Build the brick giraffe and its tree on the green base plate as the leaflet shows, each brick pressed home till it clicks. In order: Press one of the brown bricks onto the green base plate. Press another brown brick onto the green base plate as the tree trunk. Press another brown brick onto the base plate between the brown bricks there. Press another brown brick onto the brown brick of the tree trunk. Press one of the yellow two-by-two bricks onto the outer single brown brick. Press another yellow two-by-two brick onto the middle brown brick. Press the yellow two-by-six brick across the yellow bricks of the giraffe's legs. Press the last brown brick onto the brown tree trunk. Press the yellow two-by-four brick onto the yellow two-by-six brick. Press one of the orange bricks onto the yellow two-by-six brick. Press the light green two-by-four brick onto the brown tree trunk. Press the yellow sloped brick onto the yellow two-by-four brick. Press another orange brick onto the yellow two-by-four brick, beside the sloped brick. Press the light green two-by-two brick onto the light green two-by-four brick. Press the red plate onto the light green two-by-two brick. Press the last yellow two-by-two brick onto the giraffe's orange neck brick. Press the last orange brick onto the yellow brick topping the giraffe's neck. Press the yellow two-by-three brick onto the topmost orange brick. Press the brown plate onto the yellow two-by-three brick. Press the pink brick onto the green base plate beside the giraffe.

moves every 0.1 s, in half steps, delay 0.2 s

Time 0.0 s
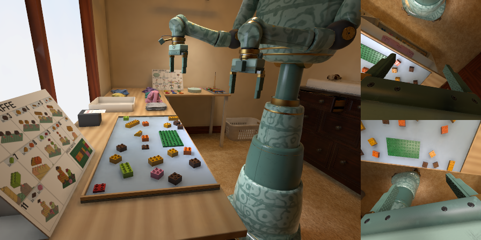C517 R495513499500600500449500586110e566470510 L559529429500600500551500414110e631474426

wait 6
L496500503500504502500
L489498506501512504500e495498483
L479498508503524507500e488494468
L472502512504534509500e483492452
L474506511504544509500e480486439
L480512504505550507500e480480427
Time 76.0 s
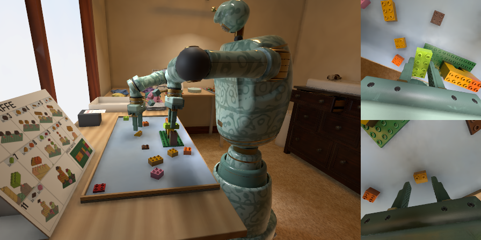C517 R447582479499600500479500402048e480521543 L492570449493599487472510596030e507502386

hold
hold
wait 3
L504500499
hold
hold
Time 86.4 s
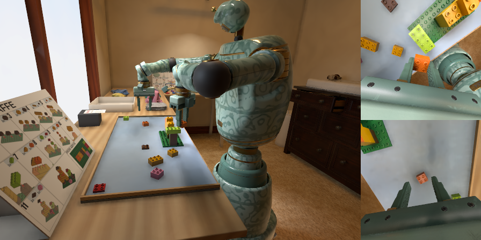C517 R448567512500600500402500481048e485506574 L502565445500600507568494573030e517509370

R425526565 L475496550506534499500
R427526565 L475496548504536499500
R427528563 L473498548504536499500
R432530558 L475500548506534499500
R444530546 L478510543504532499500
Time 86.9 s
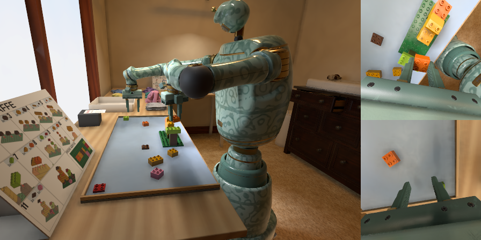C517 R425575533500600500402500482048e485512572 L493564460505599511590491542030e508513385

R459528532 L482520534504528499500
R479518516 L491516518502516502500
hold
L502498500
hold
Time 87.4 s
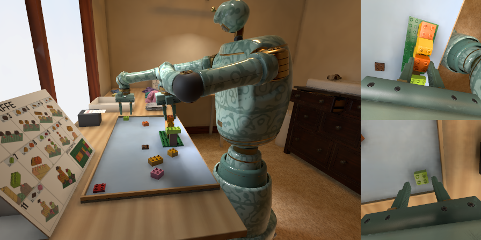C517 R414582543500600500402500482048e483516565 L489567469508599512597489520030e506518393

hold
hold
R500498498
hold
hold
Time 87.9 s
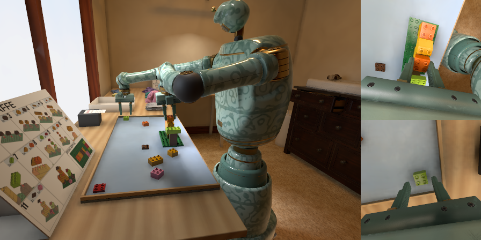C517 R414582542499600500402499482048e483516565 L489567469508599512597489520030e506518393

hold
R502512498 L500508502
R502528498 L500514502
R502532500 L502510502
R500524500 L505502503
R502514502 L505500507
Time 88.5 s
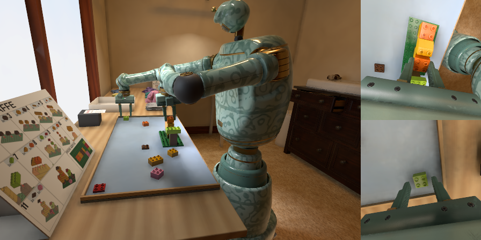C517 R414586542500600500402500482048e483518563 L489569469508599512597489520030e506519393

R502506500500502500460 L505502507498500502500
R500500500500502500460 L503502504487500509500
R500500500500500500469 L502504500476502515500
L500508500482502512500
L500512498
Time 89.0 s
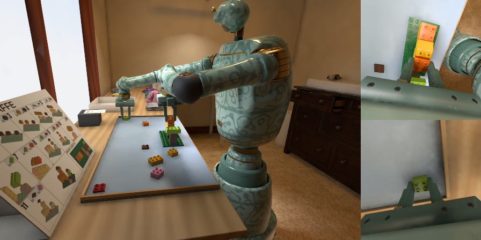C517 R414589542500600500401500483030e483519562 L489569470504600505598495521030e504516398

L500516498
L500514498
L500514498
hold
hold
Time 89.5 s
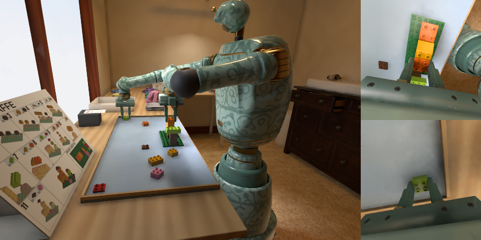C517 R414589542500600500402500483030e483519562 L489570470500600500598500520030e503515399

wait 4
L502508498
L502502500500500500510
L502500500500500500509
hold
L500498500
hold
hold
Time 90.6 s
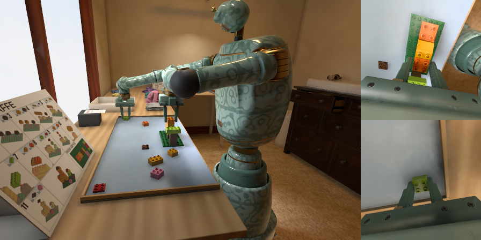C517 R414589542500600500402500483030e482519562 L489570470500600500598500520039e503515399

hold
R517480481 L502466500500494500500
R535458461498500502500 L502430498502486500500
R551448447 L501408496502480502500
R561452435496500501500 L499402494502474502500
R564456429 L498400488502470500500
R566458428496498501500e501474514 L497400482502468500500
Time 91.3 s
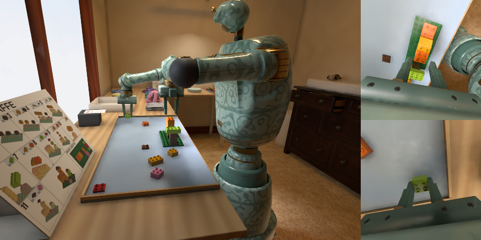C517 R422581533498600499402497483030e485515571 L489555469499600501595501532039e502500397

R566458428 L494404471502470502500
R567460426 L489414455502470502500
R567462424496500501500 L485448434502470502500
R567464424 L479486414502470502500
R567468424496500499500 L479522410502470502500
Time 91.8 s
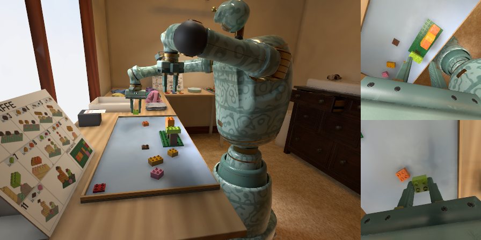C517 R439570513496600497402495482030e485509572 L487529461497600504581500558039e508482387

R567470424496498501500 L477546415502470502500
R569474424 L476554417500470502500
R569478424498500500500 L472554420500470502500
R569480424496500501500 L468552419500470502500
R568482422 L466552419501470504500
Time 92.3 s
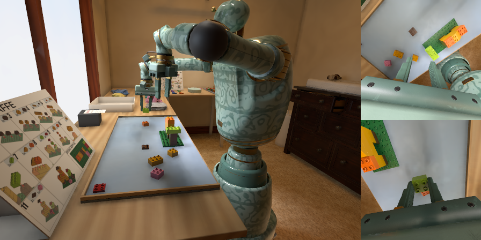C517 R458562492494600494402493481030e481504564 L480538437494600505561500579039e518491369

R568486422496498501500 L462550420501470504500
R569490424 L460548418501472504500
R569494424496500501500 L456544421501470504500
R568498422496500503500 L454544421501470504500
R567506426 L452544420501470504500
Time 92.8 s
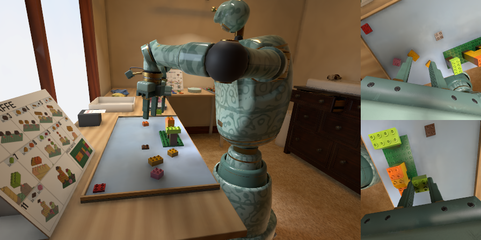C517 R476559470493599491402492481030e477500546 L470553415491599504537500593039e526502360

R562516431496500501500 L450542422501470504500
R547528448 L448542422499470504500
R528536468 L449542424499470504500
R513524485498498500500 L449544424499470506500
L449548426499470506500
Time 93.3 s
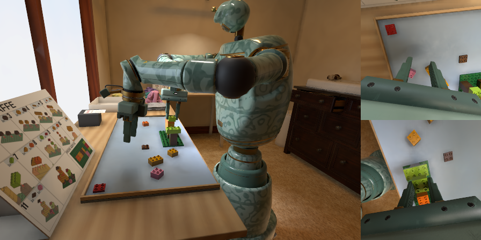C517 R492564453492599489402490481030e478503528 L456565392488599501508500600039e528509360

L452550432499472504500
L457552437499472504500
L469552455499476504500
L480546471499484504500
L488526488499492504500
